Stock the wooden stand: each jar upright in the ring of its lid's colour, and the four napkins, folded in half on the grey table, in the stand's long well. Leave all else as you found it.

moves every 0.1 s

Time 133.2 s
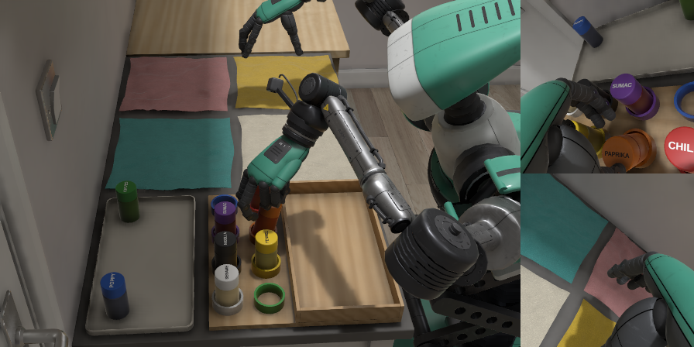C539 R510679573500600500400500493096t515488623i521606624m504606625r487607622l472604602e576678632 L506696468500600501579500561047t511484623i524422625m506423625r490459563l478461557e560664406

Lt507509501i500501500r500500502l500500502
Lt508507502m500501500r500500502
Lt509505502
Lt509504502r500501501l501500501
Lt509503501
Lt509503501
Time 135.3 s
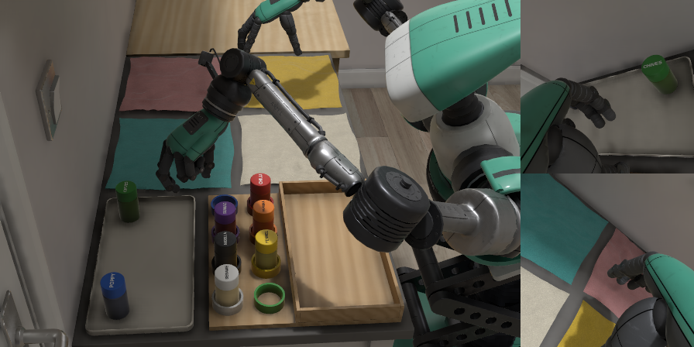C539 R510679573500600501400500493096t515488623i521606624m504606625r487607622l472604602e576678632 L471687477501600500587499549047t515485625i524422625m506422625r490460566l479461560e547660426

L453505512500505501500
L454504512500505502500
L457504511500505502500
L464505509500504501500
L473508507500503501500
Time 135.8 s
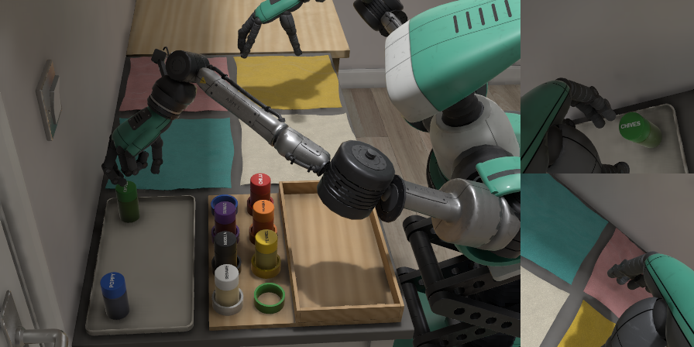C539 R510679573500600501400500493096t515488623i521606624m504606625r487607622l472604602e576678631 L448689482501600500591499542047t515485625i524422625m506422625r490460566l479461560e539665449

L484513504
L492516502
L497518500
L500516500
L500513500e500501493
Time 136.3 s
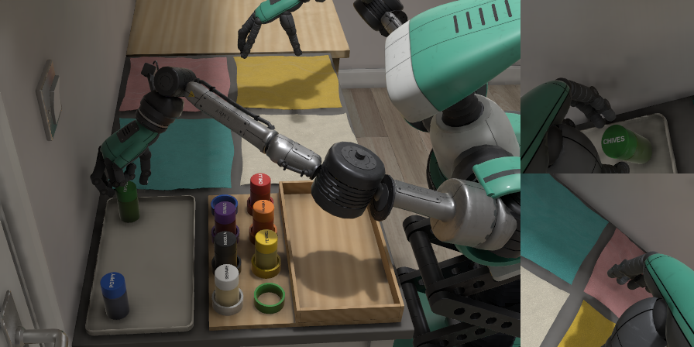C539 R510679573500600501400500493096t515488623i521606624m504606625r487607622l472604602e576678631 L443697484500600500592500540047t515485625i524422625m506422625r490460566l479461560e538670451

L500510500e500502495
L501505500e500501496
hold
hold
hold
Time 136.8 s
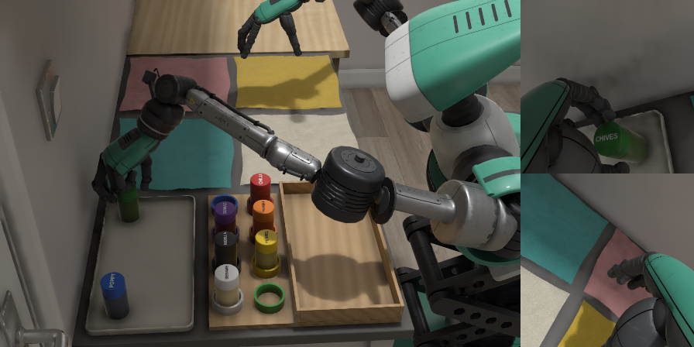C539 R510679573500600500400500493096t515488623i521606624m504606625r487607622l472604602e576678632 L443700484500600500591500540047t515485625i524422625m506422625r490460566l479461560e538670450

Lt500494500i500505500m500505500
hold
Li500505500
Lt500495500i500505500m500505500
Lt500496500i500505500
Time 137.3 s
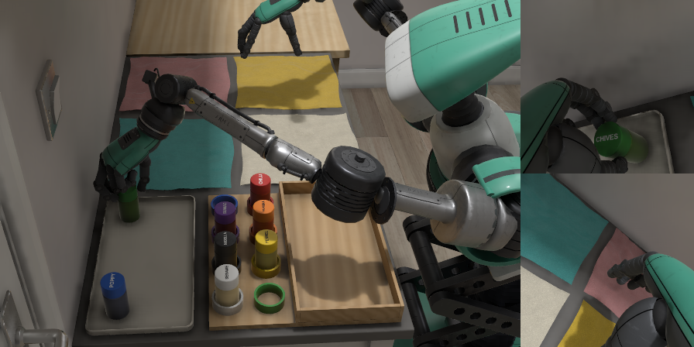C539 R510679573500600500400500493096t515488623i521606624m504606625r487607622l472604602e576678632 L443700484500600500591500540036t515479625i524428625m506428625r490460566l479461560e538670450

Lt500496500i500505500m500504500
Lt500496499i500502500m500501500
Lt501487497i499505499m500504499r500499498l500500498
Lt502479494i499508497m500508497r500500497l501500497
Lt502478494i499510497m500510496r500500497
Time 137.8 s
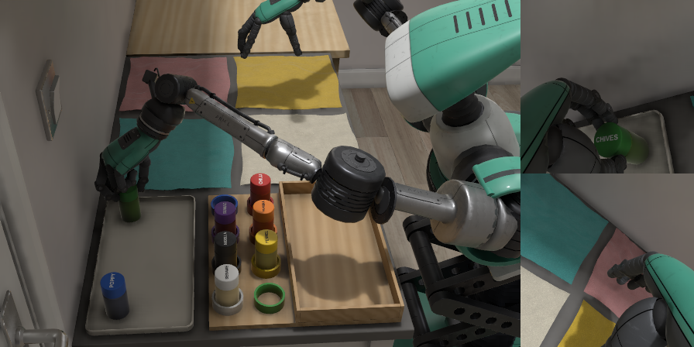C539 R510679573500600500400500493096t515488623i521606624m504606625r487607622l472604602e576678632 L443700484500600500591500540031t515476624i524430626m506430625r490460565l479461558e538670450

Lt502478494i498512497m500511496r500500497l501499497
Lr500500497
Lr500500497l500500498
Lr500500497l500500498
hold
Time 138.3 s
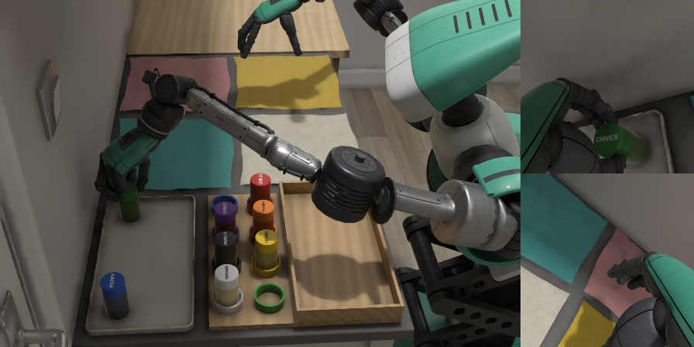C539 R510679573500600500400500493096t515488623i521606624m504606625r487607622l472604602e576678632 L443700484500600500591500540030t515476624i524430625m507430625r490460560l479460554e538670450

L500497500r500499497l500499498
L501493500
L502487499l500499498
L505480498r499499498l500499498
L510477494
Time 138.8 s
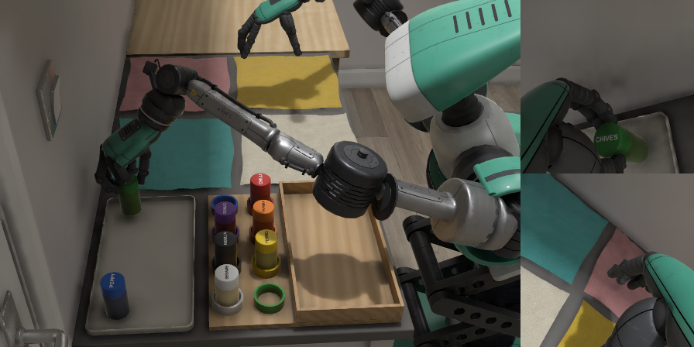C539 R510679573500600500400500493096t515488623i521606624m504606625r487607622l472604602e576678632 L444694483500600500592500540030t515476624i524430625m507430625r490459557l478459552e538668450

L516479488500499500500
L522482481500497500500r500498499
L529482475500497500500
L533481472500497500500
L535480471500496499500e518489461
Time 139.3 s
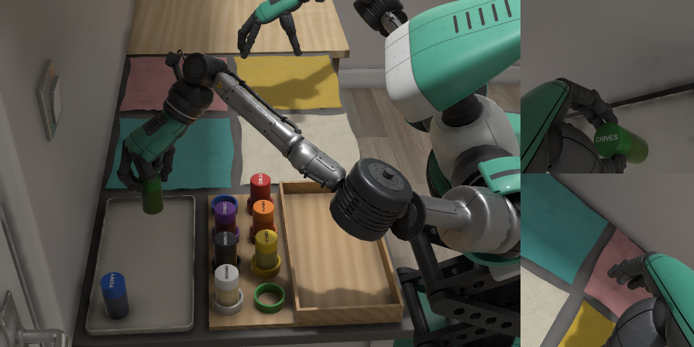C539 R510679573500600500400500493096t515488623i521606624m504606625r487607622l472604602e576678632 L458684471499600500589501545030t515476624i524430625m507430625r490457556l478458551e544663433

L535480471500496499500e520490464
L536481471500496499500e521491466
L536484470501496499500
L537486469501496499500
L537490469500496499500
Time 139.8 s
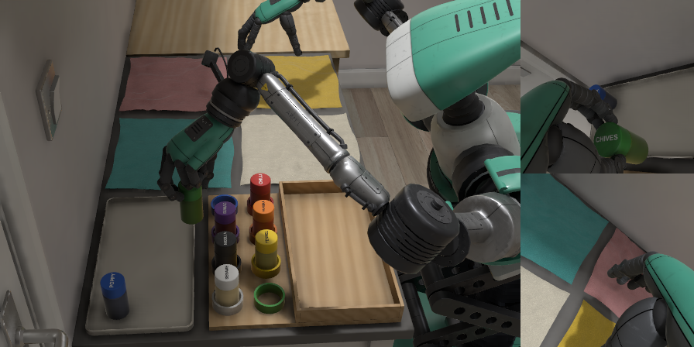C539 R510679573500600500400500493096t515488623i521606624m504606625r487607622l472604602e576678632 L477676455499600500586501551030t515476624i524430625m507430625r490457556l478458551e555659414

L538493469500496499500
L538496469500496499500e528505469
L538500468500496499500e529506471
L538502468500496499500e529509473
L536502470500496499500e527511476
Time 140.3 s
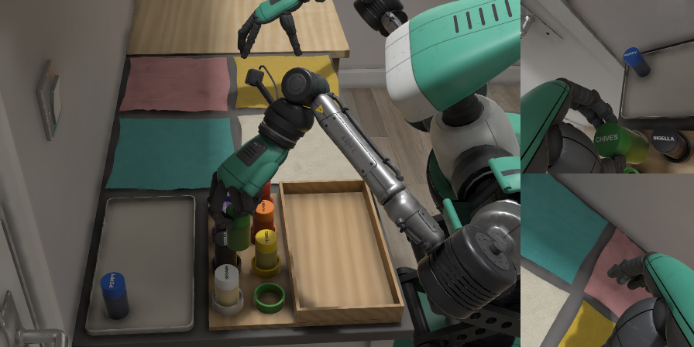C539 R510679573500600500400500493096t515488623i521606624m504606625r487607622l472604602e576678632 L495675440499600500582501557030t515476624i524430625m507430625r490457556l478458551e570663397

L532505474500496499500e525511480
L526509479500497499500
L518516486500498499500
L510521491
L505524495
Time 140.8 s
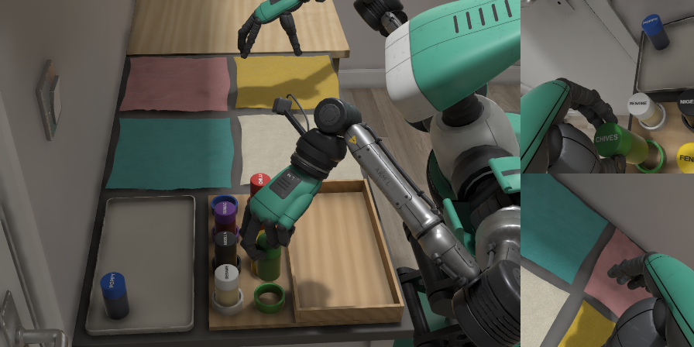C539 R510679573500600500400500493096t515488623i521606624m504606625r487607622l472604602e576678632 L507682431499600500579500561030t515476624i524430625m507430625r490457556l478458551e581670389

L502525498
L501521500500500499500
L501515501
L500508501
L500503500
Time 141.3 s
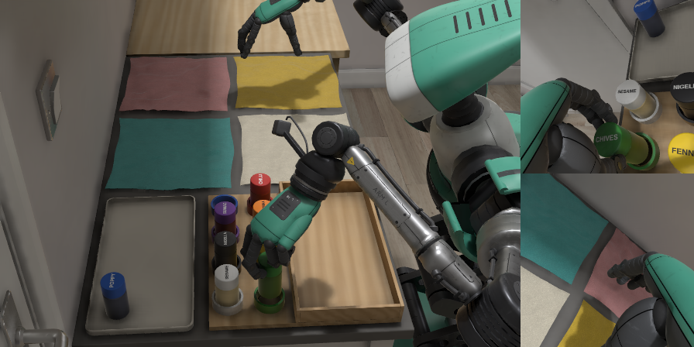C539 R510679573500600500400500493096t515488623i521606624m504606625r487607622l472604602e576678632 L508692430500600500579500561030t515476624i524430625m507430625r490457556l478458551e583674387

hold
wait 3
L500501499
L500503499
L500505499
L501506500
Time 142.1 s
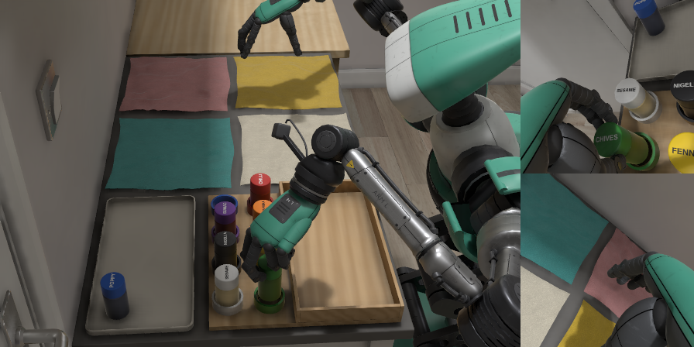C539 R510679573500600501400500493096t515488623i521606624m504606625r487607622l472604602e576678631 L508693430500600500579500561030t515476624i524430625m507430625r490457556l478458551e583675386

L501506500
L500504500
L500502500t503479494i499512497m499511496
hold
hold
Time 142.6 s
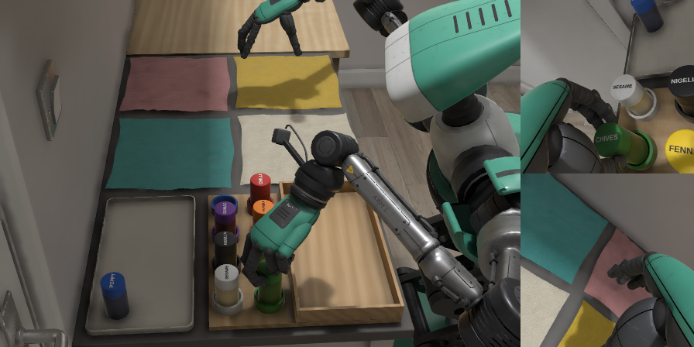C539 R510679573500600500400500493096t515488623i521606624m504606625r487607622l472604602e576678632 L508695430500600500579500561030t515476624i524431625m506431625r490457556l478458551e583676386

hold
L500501500
L500503500
L500505500
L501506500
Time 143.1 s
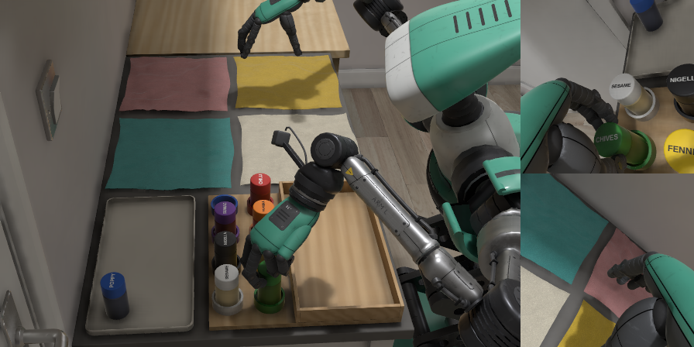C539 R510679573500600500400500493096t515488623i521606624m504606625r487607622l472604602e576678632 L508697430500600500579500561030t515476624i524431625m506431625r490457556l478458551e584676386

L501505500
L501503500
L500501500
Lt501484496i499508498m500508498
L500500500t500494499i500503499m500503499
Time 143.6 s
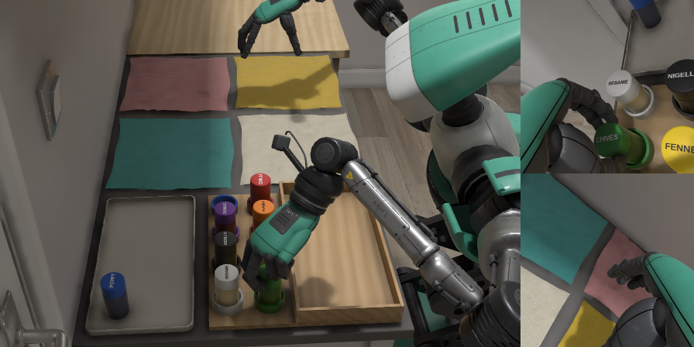C539 R510679573500600500400500493096t515488623i521606624m504606625r487607622l472604602e576678632 L508698430500600500579500561031t515476624i524431625m506431625r490457556l478458551e584677386

Lt500501500i500499500m500499500
Lt500501500i500499500m500499500
Lt500501500i500498500m500498500
Lt500502500i500497500m500497500
Lt500505500i500494500m500494500r500501501l500501501
Lt500506500r500501502
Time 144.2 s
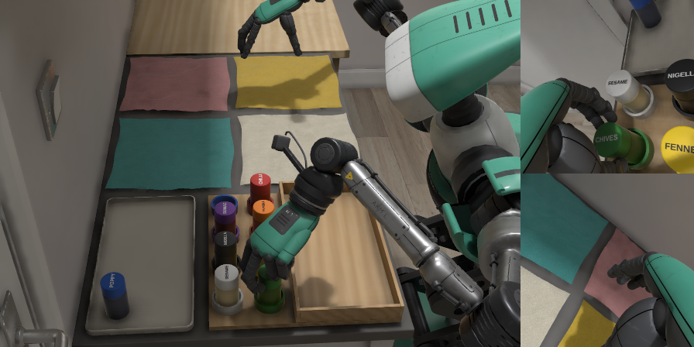C539 R510679573500600500400500493096t515488623i521606624m504606625r487607622l472604602e576678632 L508699430500600500579500561041t515481624i524425625m506425625r490457556l478459551e584677386

Lt500504500r500502506l500502505
Li499499500r500501504l501501504
Lr500503505l501502504
Lr500502504l501501503
hold
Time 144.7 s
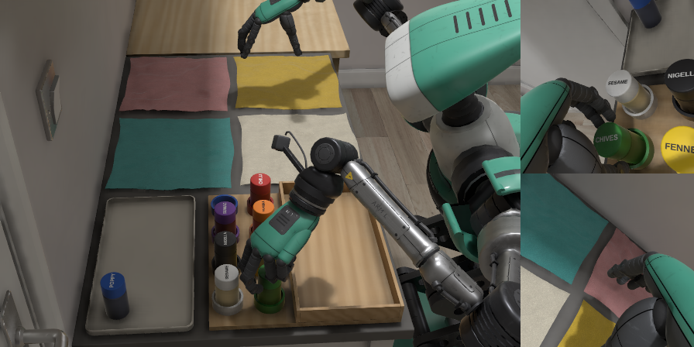C539 R510679573500600500400500493096t515488623i521606624m504606625r487607622l472604602e576678632 L508699430500600500579500561046t515484624i524423625m506423625r490461563l479461557e584677386

Ll500500502
Lr500499501
Lr500499501l500500501
L500496500r500499501l500500501
L500491500r500499501
L501482500r500500501e499490503
L500476500
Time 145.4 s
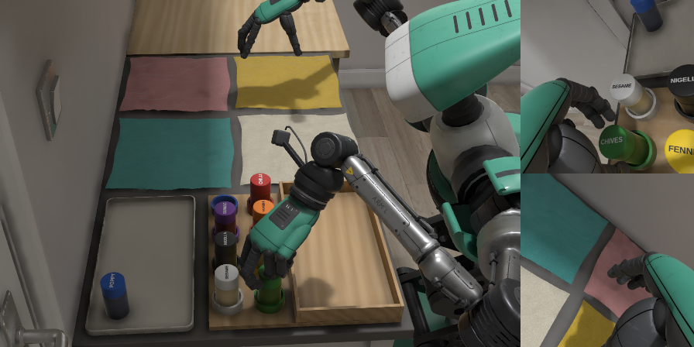C539 R510679573500600501400500493096t515488623i521606624m504606625r487607622l472604602e576678632 L508695430500600500579500561046t515484624i524423625m506423625r490460566l478461559e584675386

L496474500
L491479500i500499500m501499500
L483486499
L475493499500502501500
L466498499500503501500
